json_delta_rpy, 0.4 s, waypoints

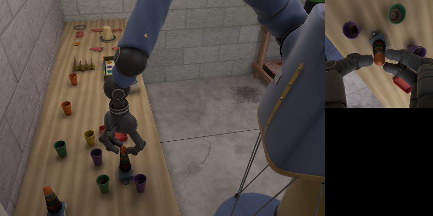R 659 167 875, 1 -1 -100, 98 -19 1, 20, tips 0 -22 158, 15 20 160, -15 20 161. Camera 432 787 1556, 12 -79 -60, -99 -15 1

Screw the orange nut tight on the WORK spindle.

{"arm": {"position": {"x": 0.9, "y": -0.9, "z": 0.5}, "rotation": {"roll": 0.0, "pitch": 0.1, "yaw": 17.7}, "grip": 0.07, "thumb": {"thumb_x": 0.0, "thumb_y": 1.8, "thumb_z": 0.3}, "index": {"index_x": 0.0, "index_y": -3.8, "index_z": 0.2}, "middle": {"middle_x": 0.0, "middle_y": -6.0, "middle_z": 0.0}}}
